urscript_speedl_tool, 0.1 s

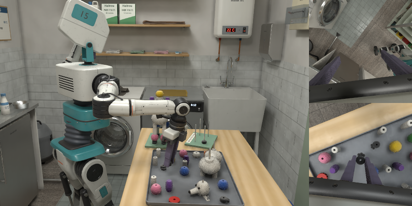R 65 541 1063, -16 98 11, 54 0 84, 27. L -485 183 2041, 0 100 0, 68 0 -73, 128. Base. Camera 621, 0 25 97, 100 -1 0

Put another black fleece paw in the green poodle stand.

speedl(in_tool([0.101, 0.246, -0.032, -0.23, 0.19, 0.80]), a=5) # right
rq_move(221) # right
speedl(in_tool([0.000, 0.000, 0.000, 0.00, 0.00, 0.00]), a=5) # left
rq_move(0) # left
set_base([0.000, 0.000, 0.00])
